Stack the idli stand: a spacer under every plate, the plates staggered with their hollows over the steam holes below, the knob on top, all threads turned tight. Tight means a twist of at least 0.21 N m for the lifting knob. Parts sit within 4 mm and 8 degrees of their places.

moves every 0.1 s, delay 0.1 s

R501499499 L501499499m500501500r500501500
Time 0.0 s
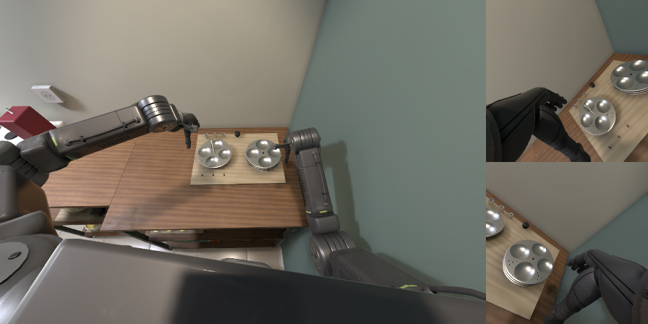C556 R539639356500600500513500599080t513490603i518589604m503590605r489590602l476588586e553621264 L453617356500600500487500401080t513510603i518411604m503411605r489410602l476412586e387570290

R498497501t500506501i500494501m500494500r500494500l500496502e494498504 L500497501t500494501i500506501m500506500r500506500l500504502
R492495505500499501500t500511501i500489501m500488500r500488500l500491504e487497507 L499494503t500489501i500511501m500512500r500512500l500509504
R483490512500498502500t500508501i500488501m500488500r500488500e479493514 L497490508t500492501i500512501m500512500r500512500
R474485520500496503500t500505500i500496500m500495500r500496500 L495486512t500495500i500504500m500505500r500505500
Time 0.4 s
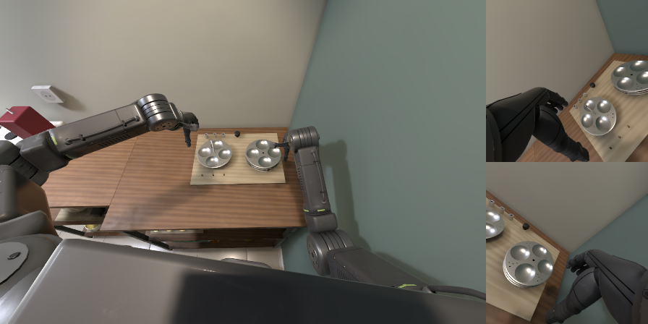C556 R538638357500600500512500599071t513497605i518580606m503581605r489581602l476582589e551620264 L452616357500600500487500401071t513503605i518420606m503419605r490419602l476418589e386570290

R465479527501495504500t500503500r500497500l501497502e486481532 L492481517t500497500r500503500l500503502
R458475532501494505500t500511501i500496500m500498500r500498500e498475540 L490476522t500489501i500504500m500502500
R454473535501494506500t500502500i500498500e506468545 L489471526t500498500i500502500r500502500
R454472536501494506500t500509500i500496500m500497500e508462548 L489468529t500491500i500504500m500503500
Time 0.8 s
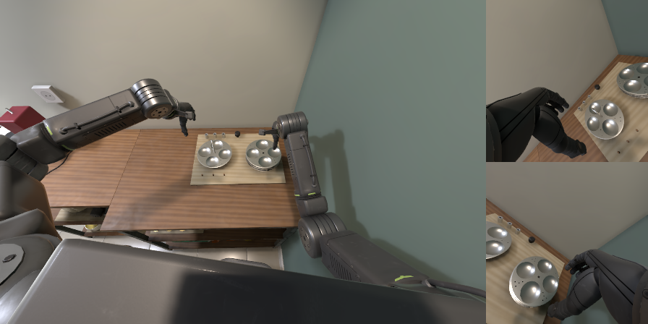C556 R526632367495600500507501600060t513504605i518576606m503578605r490577602l477578591e546615273 L449610363500600499487500401059t513496605i518424606m503423605r490423602l476422591e387568292

R454470536501494506500t501519498i500491500m500494500e506456548 L488467530t501482498i500509500m500506499
R455467534500495506500t500498500i500501500m500499500e503451546 L487467530t500502500i500499500m500501500
R458461531500495506500i500503500m500501500e500447544 L486466530i500497500m500499500
R462454527501496506500e498444540 L486466530t499512500
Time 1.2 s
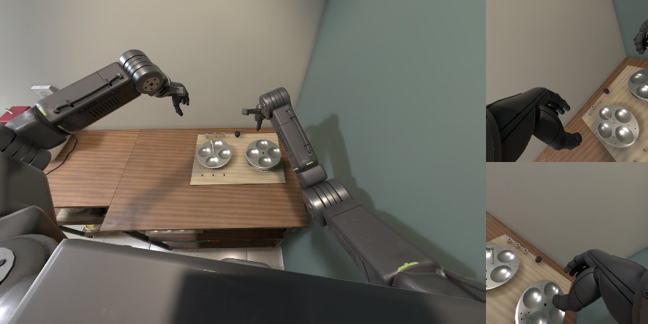C556 R508621380489599499499501600052t513509605i518574606m503574605r490576602l477577591e548598292 L444598375500600499487499401052t513491605i518426606m503426605r490424602l476423591e390564296

R468447521501496505500e498443535 L486467530
R474441515501497504500e499442530 L487467530
R480436509e501441525 L488467529e516485517
R485433504500499502500e502441521 L489469527e517480515
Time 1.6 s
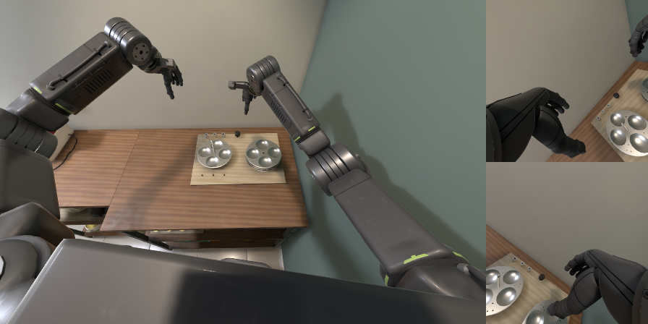C556 R498605386485599499495500600059t513504605i518576606m503576605r490576602l477577591e548584301 L440588384500600499487499401059t512497605i518424606m503425605r490424602l476423591e394561300

R489436501500499502500e503443516 L490472524
R491441500e500447511 L491476520
R493452499e497455508 L493481515
R495463499e497463504 L495486511
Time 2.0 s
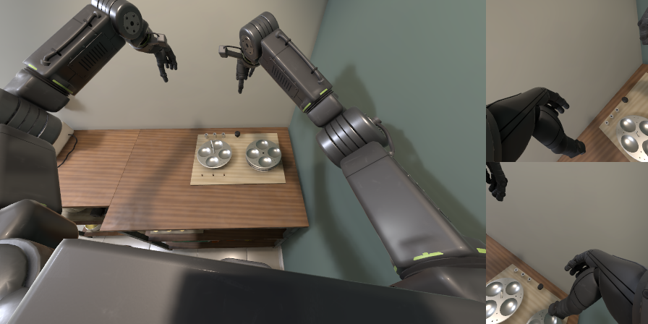C556 R494585387483599499495500600059t513504605i518576606m503576605r490576602l477577591e549565307 L436580393500600499487499401059t512497605i518424606m503425605r490424602l476423591e398555305

R498477499e496477502 L497491506
R500487498e498486501
L501497500
hold
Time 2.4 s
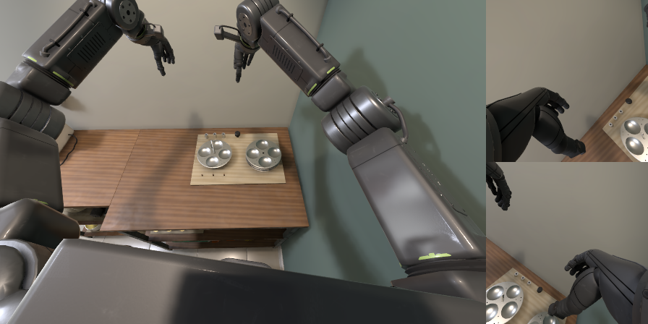C556 R493577387483599499494500600059t513504605i518576606m503576605r490576602l477577591e548556308 L435577395500600499487500401059t512497605i518424606m503425605r490424602l476423591e400553306

R501499498
hold
hold
hold
hold
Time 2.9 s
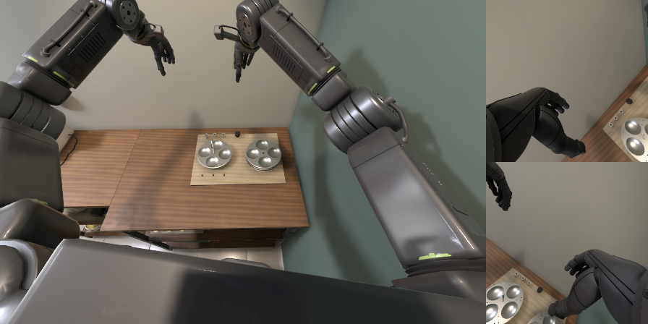C556 R492577387483599499494500600059t513504605i518576606m503576605r490576602l477577591e548556308 L435577395500600500487500401059t512497605i518424606m503425605r490424602l476423591e401553306

R502499497 L502498497
R503499496
L502498497
hold
hold
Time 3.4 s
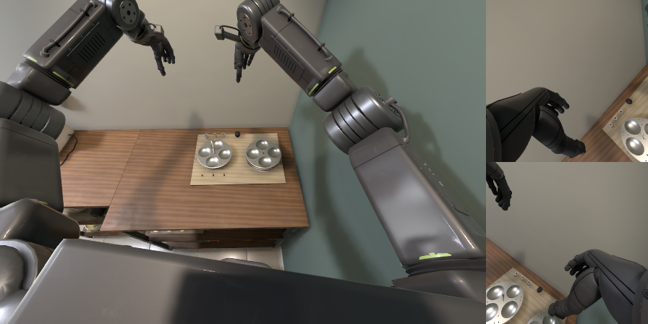C556 R493577387483599499494500600059t513504605i518576606m503576605r490576602l477577591e549556308 L435577395500600500487500401059t512497605i518424606m503425605r490424602l476423591e400553306

hold
B500502497
B498510487
L501499498 B497520474
B497523470
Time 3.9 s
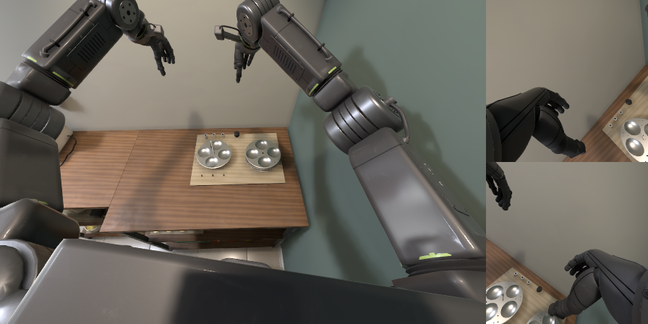C556 R492577387483598499494500600059t513504605i518576606m503576605r490576602l477577591e548556308 L435577395500600500487500401059t512497605i518424606m503425605r490424602l476423591e399553306

B498515480
hold
B500501499
B500501498
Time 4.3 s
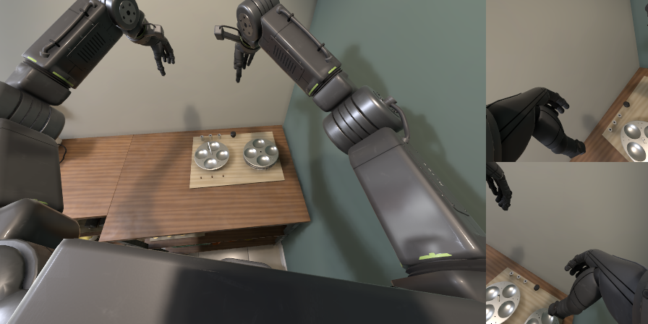C556 R494577387483599499494500600059t513504605i518576606m503576605r490576602l477577591e552556308 L436577395501600500487500401059t512497605i518424606m503425605r490424602l476423591e403553307

B499502496
B499504495
B499506493
B499507492
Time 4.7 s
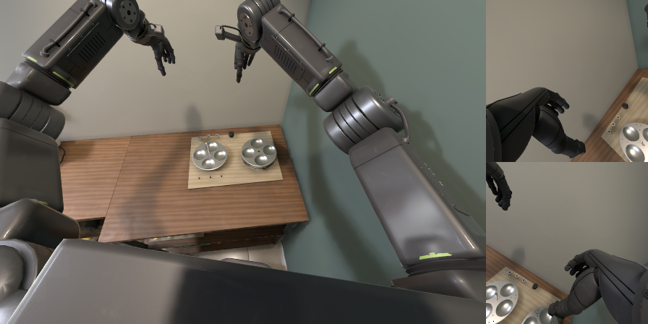C556 R492577387482598499494500600059t513504605i518576606m503576605r490576602l477577591e547556308 L435577395500600500487500401059t512497605i518424606m503425605r490424602l476423591e399553306

B499507491
B499507490
B499508489
B499509488
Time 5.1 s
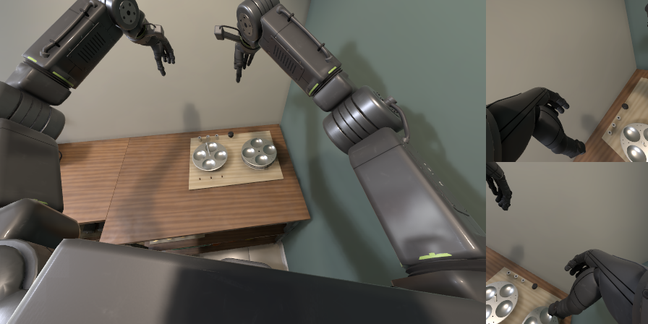C556 R493577387483599499494500600059t513504605i518576606m503576605r490576602l477577591e550556308 L435577395500600500487500401059t512497605i518424606m503425605r490424602l476423591e401553306

B499509488
B498510487
B498510487
B498511486
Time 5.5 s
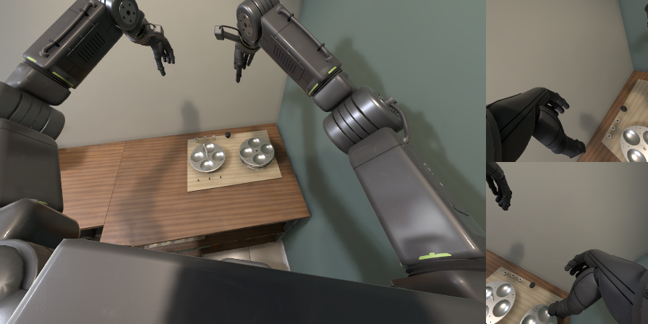C556 R493577387483599499494500600059t513504605i518576606m503576605r490576602l477577591e549556308 L435577395500600500487500401059t512497605i518424606m503425605r490424602l476423591e400553306

B499511486
R503499498 B499511486
B498510486
B498510486
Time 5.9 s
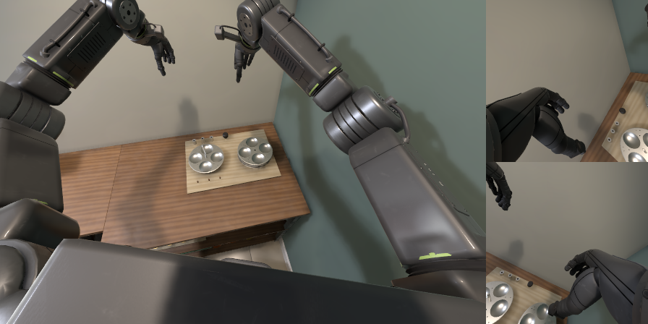C556 R493577387483599499494500600059t513504605i518576606m503576605r490576602l477577591e549556308 L435577395500600500487500401059t512497605i518424606m503425605r490424602l476423591e400553307

B498510487
B499510488
B499509488
B499509488
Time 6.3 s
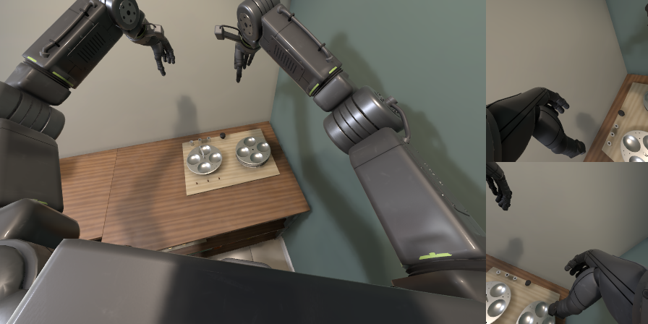C556 R493577387483599499494500600059t513504605i518576606m503576605r490576602l477577591e549556308 L435577395500600500487500401059t512497605i518424606m503425605r490424602l476423591e400553306

B498508489
B499507490
B499506491
B499506492
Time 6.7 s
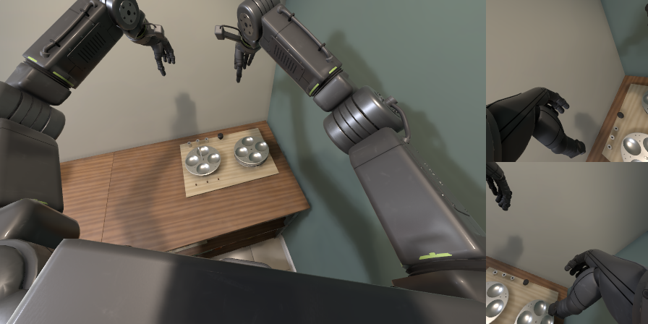C556 R493577387483599499494500600059t513504605i518576606m503576605r490576602l477577591e550556308 L435577395500600500487500401059t512497605i518424606m503425605r490424602l476423591e401553306

B499505494
B499504495
B500503496
hold
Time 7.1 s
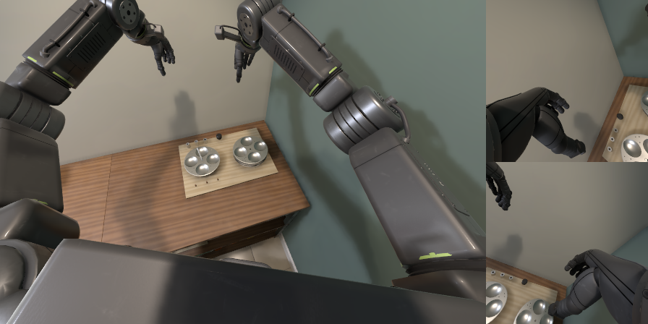C556 R493577387483599499494500600059t513504605i518576606m503576605r490576602l477577591e549556308 L435577395500600500487500401059t512497605i518424606m503425605r490424602l476423591e400553306

B500501499
hold
hold
B500501499
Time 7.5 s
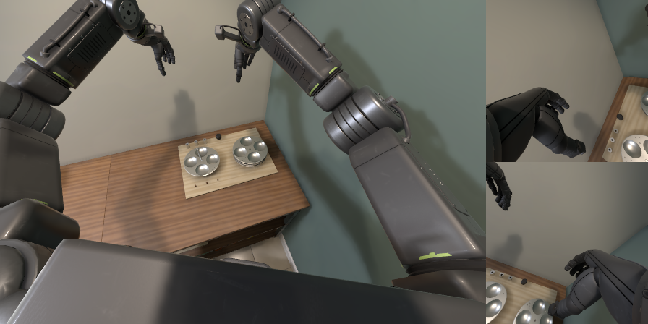C556 R493577387483599499494500600059t513504605i518576606m503576605r490576602l477577591e549556308 L435577395500600500487500401059t512497605i518424606m503425605r490424602l476423591e400553306

hold
B499502498
B499502497
B500502496
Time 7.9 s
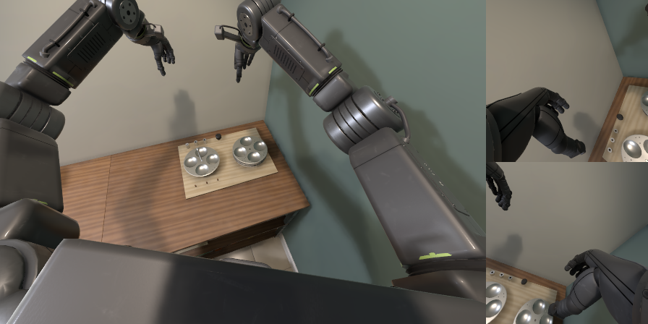C556 R493577387483599499494500600059t513504605i518576606m503576605r490576602l477577591e549556307 L435577395500600500487500401059t512497605i518424606m503425605r490424602l476423591e400553306

B500502497
B499503497
B499504496
B500504495
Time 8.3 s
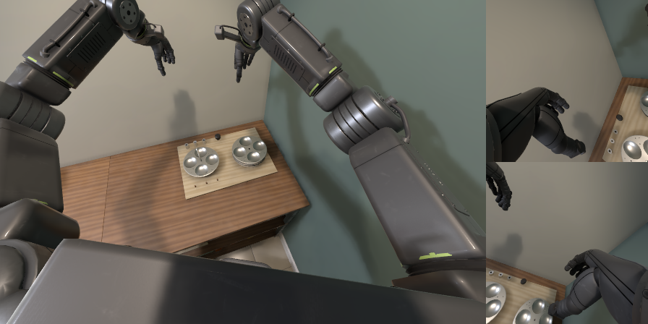C556 R493577387483599499494500600059t513504605i518576606m503576605r490576602l477577591e549556308 L435577395500600500487500401059t512497605i518424606m503425605r490424602l476423591e400553306

B500504495
B499504495
B499504494
B499504494
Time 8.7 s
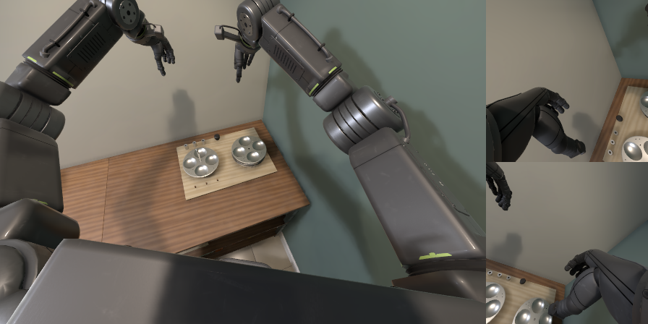C556 R493577387483599499494500600059t513504605i518576606m503576605r490576602l477577591e549556308 L435577395500600500487500401059t512497605i518424606m503425605r490424602l476423591e400553306

B499505494
B499505493
B500505493
B500505493
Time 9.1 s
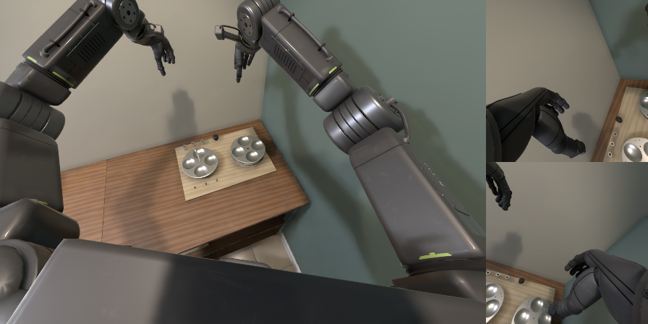C556 R493577387483599499494500600059t513504605i518576606m503576605r490576602l477577591e549556308 L435577395500600500487500401059t512497605i518424606m503425605r490424602l476423591e400553306

B499505493
B499505493
B499505493
B499506493
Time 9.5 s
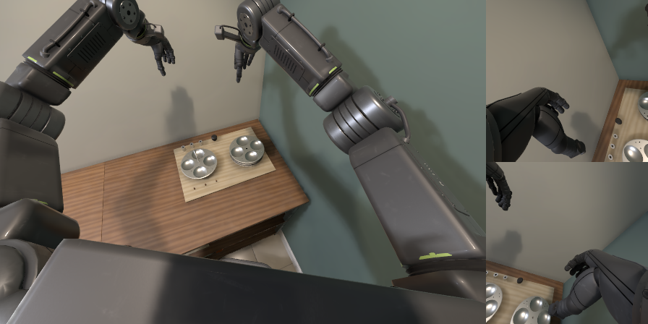C556 R493577387483599499494500600059t513504605i518576606m503576605r490576602l477577591e549556308 L435577395500600500487500401059t512497605i518424606m503425605r490424602l476423591e400553306

B499506493
B499505493
B499505493
B499505493
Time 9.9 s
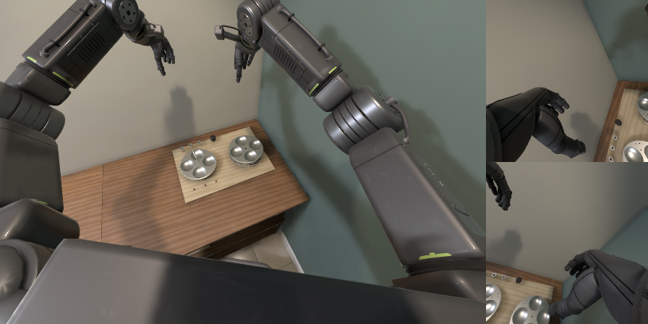C556 R493577387483599499494500600059t513504605i518576606m503576605r490576602l477577591e549556308 L435577395500600500487500401059t512497605i518424606m503425605r490424602l476423591e400553306

B499505493
B499505493
B500505494
B500505494
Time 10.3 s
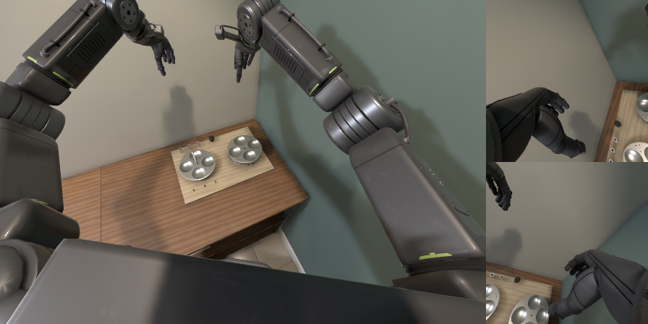C556 R493577387483599499494500600059t513504605i518576606m503576605r490576602l477577591e549556308 L435577395500600500487500401059t512497605i518424606m503425605r490424602l476423591e400553306

B499505494
B499504494
B499504495
B499504495
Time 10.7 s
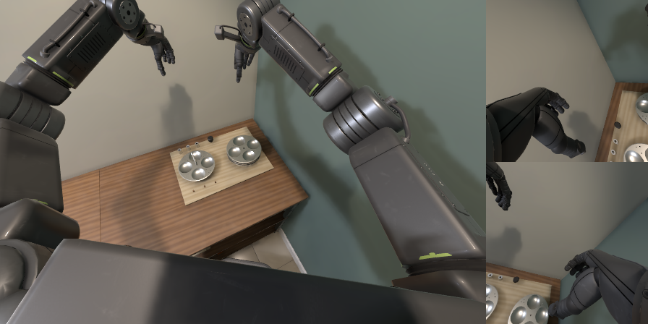C556 R493577387483599499494500600059t513504605i518576606m503576605r490576602l477577591e549556308 L435577395500600500487500401059t512497605i518424606m503425605r490424602l476423591e401553306

B499504495
B500503496
B500503496
B500502497
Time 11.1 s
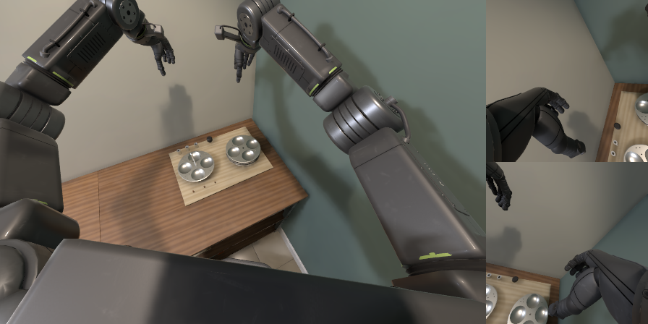C556 R493577387483599499494500600059t513504605i518576606m503576605r490576602l477577591e549556308 L435577395500600500487500401059t512497605i518424606m503425605r490424602l476423591e400553307

B500502497
B500502498
B499502498
B499501498
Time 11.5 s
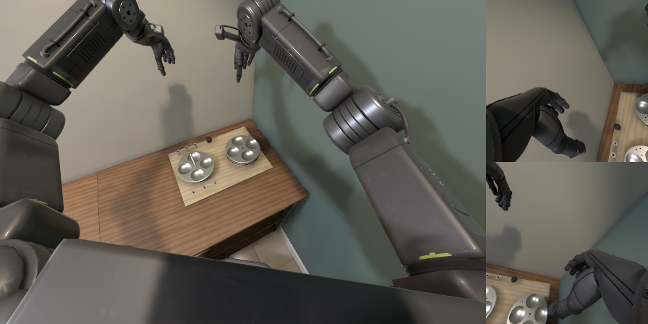C556 R493577387483599499494500600059t513504605i518576606m503576605r490576602l477577591e549556308 L435577395500600500487500401059t512497605i518424606m503425605r490424602l476423591e400553306

hold
hold
hold
hold
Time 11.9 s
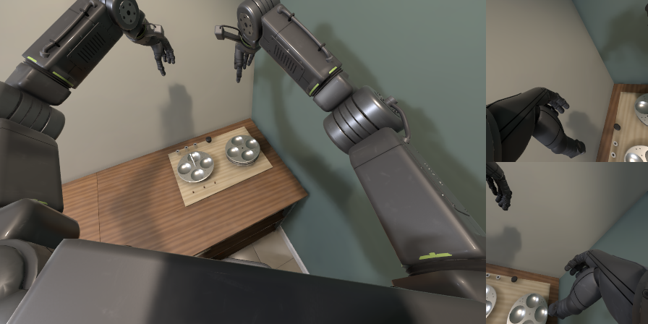C556 R493577387483599499494500600059t513504605i518576606m503576605r490576602l477577591e549556308 L435577395500600500487500401059t512497605i518424606m503425605r490424602l476423591e400553307

hold
hold
hold
R501501498 L501501498
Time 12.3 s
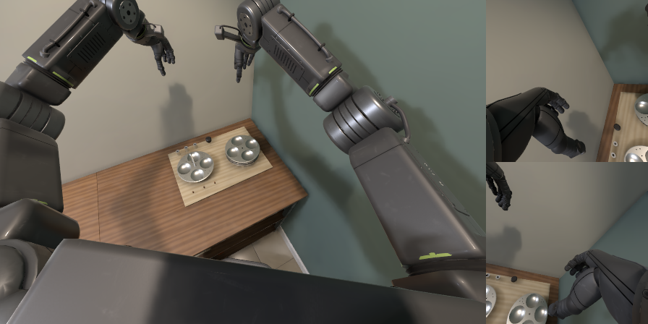C556 R493577387483599499494500600059t513504605i518576606m503576605r490576602l477577591e549556308 L435577395500600500487500401059t512497605i518424606m503425605r490424602l476423591e400553306

R502505498e497505500 L502505498e503506502
R502510498e497510500 L502510498e502512502
R502516498e497516500 L501515498e502518503
R501521498e497521500 L501520499e503522502
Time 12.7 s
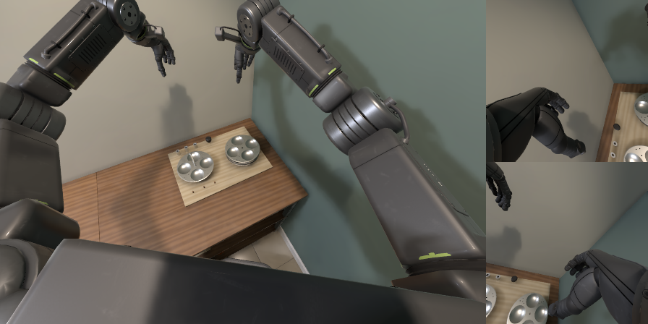C556 R493578387483599499494500600059t513504605i518576606m503576605r490576602l477577591e549557308 L435577395500600500487500401059t512497605i518424606m503425605r490424602l476423591e400555306

R501525498e498524500 L501525499e502525502
R501530498e498528500 L501530498e502528501
R502531498e498529500 L501530498e502529501
R502527498e497526500 L501526498e502526502
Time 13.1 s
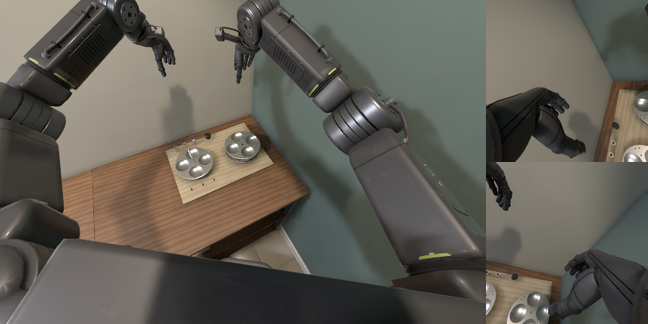C556 R493578387483599499494500600059t513504605i518576606m503576605r490576602l477577591e549558308 L435578395500600500487500401059t512497605i518424606m503425605r490424602l476423591e400555306

R501523498e497523500 L501523498e503524502
R501522498e497522500 L501523498e502524502
R501524498e497524500 L501524498e503526502
R501524498e497525500 L501524498e503525502
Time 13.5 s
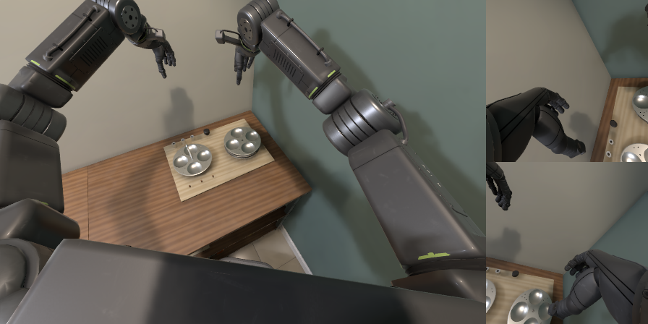C556 R493579387483599499494500600059t513504605i518576606m503576605r490576602l477577591e549557308 L435579395500600500487500401059t512497605i518424606m503425605r490424602l476423591e400554306

R501526498e497526500 L501525499e503526502
R501525498e498525500 L501525499e502526502
R501527498e498527500 L501526498e503528502
R502527498e498528500 L501527498e502529502
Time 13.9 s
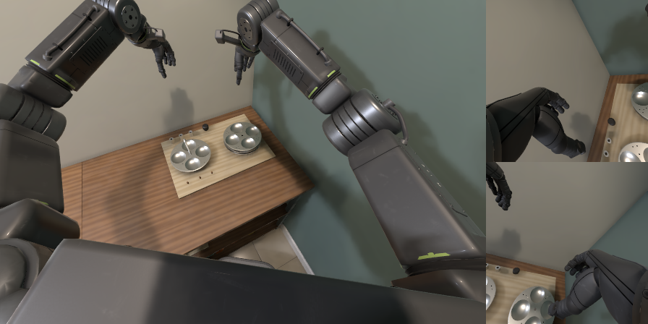C556 R493579387483599499494500600059t513504605i518576606m503576605r490576602l477577591e549557308 L435579395500600500487500401059t512497605i518424606m503425605r490424602l476423591e400554306

R502528498e497529500 L501528498e502530502
R501527498e497528500 L501527498e503529502
R501527498e497527500 L501527498e502528502
R501526498e497526500 L502526498e502528502
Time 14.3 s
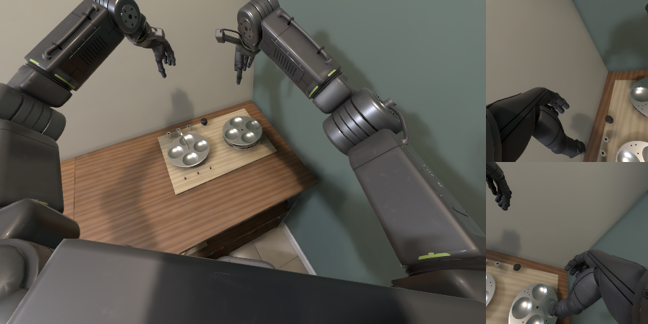C556 R493579387483599499494500600059t513504605i518576606m503576605r490576602l477577591e549558308 L435579395500600500487500401059t512497605i518424606m503425605r490424602l476423591e400555306

R501526498e498527500 L501526498e503527502
R501528498e498528500 L501528499e503529502
R501529498e498529500 L501528499e503529502
R501529498e498529500 L501529499e503530502
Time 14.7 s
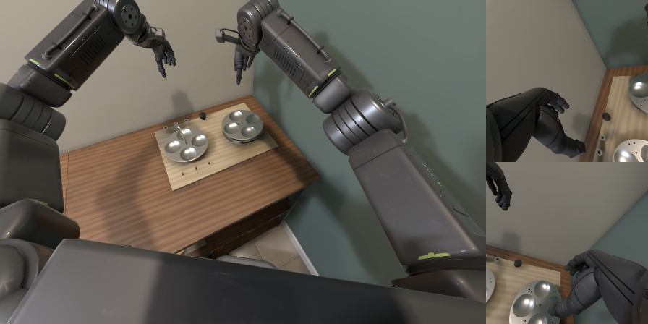C556 R493579387483599499494500600059t513504605i518576606m503576605r490576602l477577591e549557308 L435578395500600500487500401059t512497605i518424606m503425605r490424602l476423591e400554306

R501528498e497529500 L501528498e502530502
R501529498e497529500 L501528498e502530502
R501528498e497528500 L501527498e502529502
R501527498e497527500 L501526499e502527502
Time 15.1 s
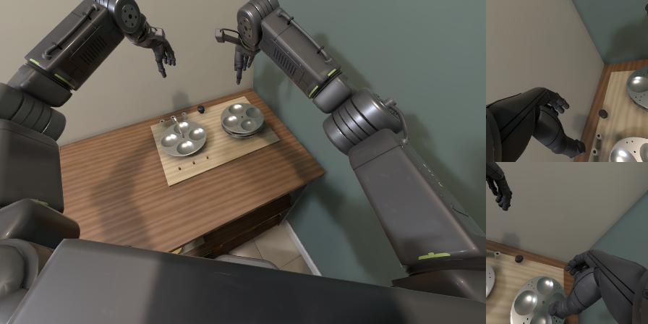C556 R493579387483599499494500600059t513504605i518576606m503576605r490576602l477577591e549558308 L435579395500600500487500401059t512497605i518424606m503425605r490424602l476423591e400555306

R501525498e498526500 L501525499e502527502
R501524499e497525500 L501524499e503527502
R501522499e497524500 L501522498e503527502
R501518499e497520500 L501517498e503522502
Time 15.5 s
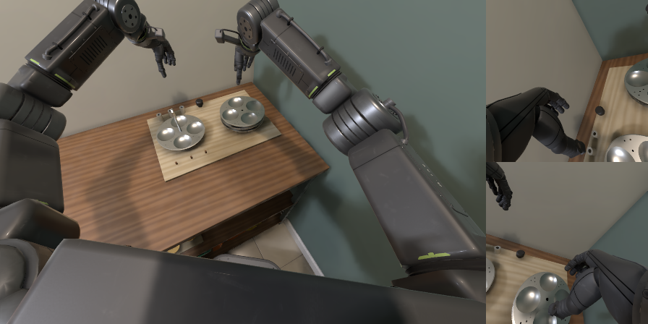C556 R493579387483599499494500600059t513504605i518576606m503576605r490576602l477577591e549557308 L435578395500600500487500401059t512497605i518424606m503425605r490424602l476423591e400554307

R501512498e497514500 L501512498e502516502
R501506498
hold
hold
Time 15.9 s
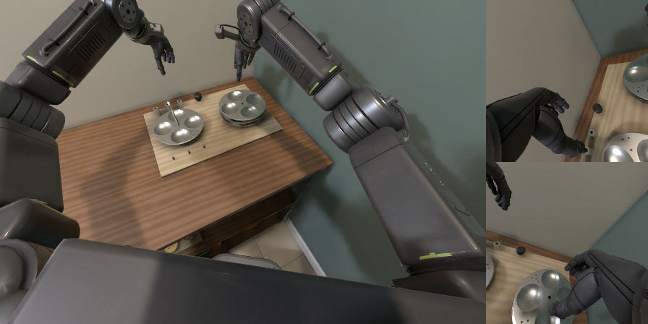C556 R493577387483599499494500600059t513504605i518576606m503576605r490576602l477577591e549555308 L435577395500600500487500401059t512497605i518424606m503425605r490424602l476423591e400553307

hold
L501500499
Lt500503500i500497500m500498500r500504500
Lt500507500i501492500m501494501r500520495l502512502
Lt500511499i502491499m501489500r501538477l504532496
Lt500511499i502492499m502488500r502537463l507545475
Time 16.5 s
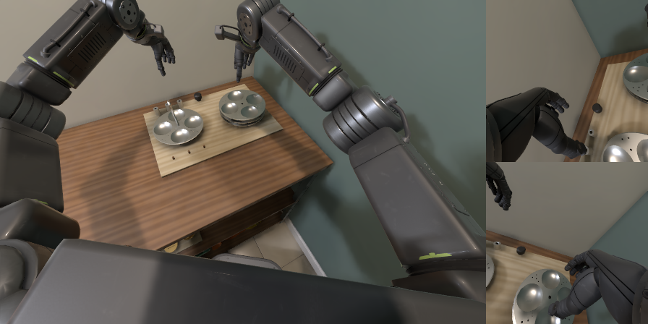C556 R493577387483599499494500600059t513504605i518576606m503576605r490576602l477577591e549556308 L435577395500600500487500401065t512499605i518421606m504423605r490430602l477425592e400553307

Li501493499r502522462l504532460
Ll502512464
Lr500500489
Lr500500496l500499496
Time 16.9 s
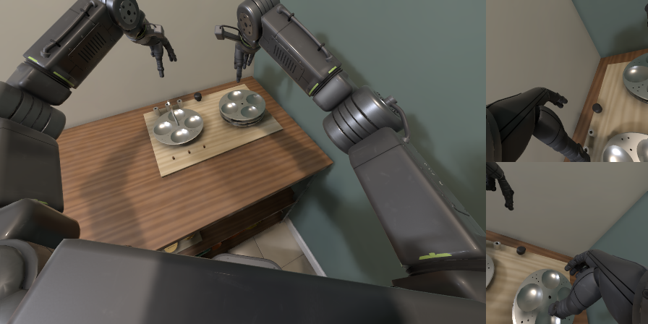C556 R493577387483599499494500600059t513504605i518576606m503576605r490576602l477577591e549556308 L435577395500600500487500401080t512510603i520411604m505411605r492467559l482468553e400553307

R503501498500501500500 L501502499t500492501i500504501m500504500r500500497l500500498
R508505497500504500500e506502500 L500509501t500486501i500509501m500510500l500500499
R514511496500507500500e515500500 L498520504500501500500t500485501i500511500m500512500
R523519495500512500500e525500499 L496534509t500488500m500512500
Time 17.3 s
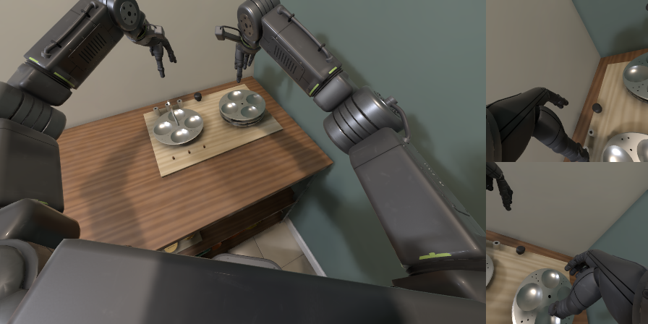C556 R494578387483599499496500600059t513504605i518576606m503576605r490576602l477577591e550556308 L435578396500600500487500401074t512503604i519418606m505415605r492467556l482468551e400554307

R531526495500517500500e531500497 L495546512500502500500t500488500i501503498m500512500
R538532494500521500500e533497497 L494556515501502500500t500493500i501505499m500512500
R541535493500523500500e532495496 L493560515501503501500t500494500i500511500m500505500
R542537492500524500500e531491494 L494558513t500497500i500510500m500505500
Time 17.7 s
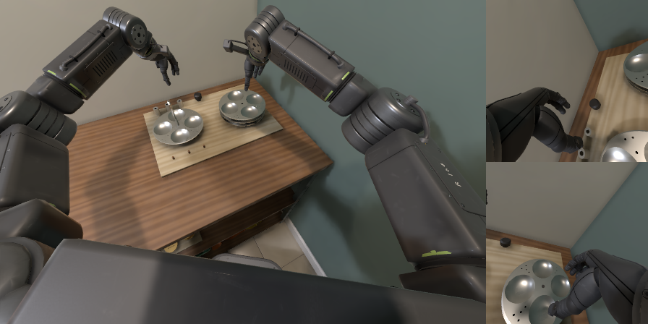C556 R502585386483599503513500599059t513504605i518576606m503576605r490576602l477577591e560556307 L433591400500600499485499401048t512489605i520426605m505430605r492467556l482467550e402559307

R542537493500523500500e525488495 L495550509t501493499i500501500m500504499l500500499
R538537493500520501500e519494496 L498539505501501500500t500501500i500501500m500501500l501500500
R530534495500516500500 L499526502t500495499i500504499m500503499
R519530496499511500500 L500514500t501486497i499512498m500508498r500500498l500500498
